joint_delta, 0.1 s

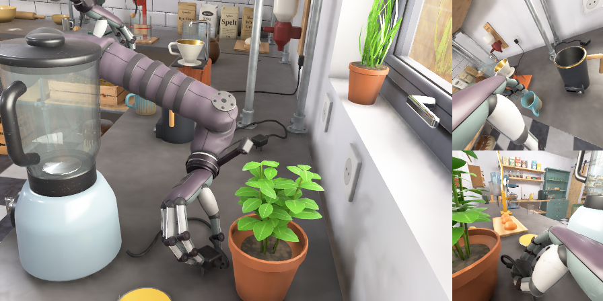R joints 24 45 -41 53 134 -81 -31, 392 -799 940, -14 -62 -77, -98 -4 21, 31, tips 16 12 140, 22 58 142, 4 58 142, -13 50 137, -27 52 121. L joints -86 42 -54 89 -7 47 42, 554 -111 1114, 0 0 -100, -100 0 0, 114, tips 15 24 137, 21 -109 141, 4 -109 141, -13 -110 136, -28 -111 118. Torso joints 464. Camera 66 -1204 1390, 60 67 -44, 77 -64 7

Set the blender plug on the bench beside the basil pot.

R500501500500500501500485t499511498i499496498m500498498r500503500l499505501 L500500500499500500500500
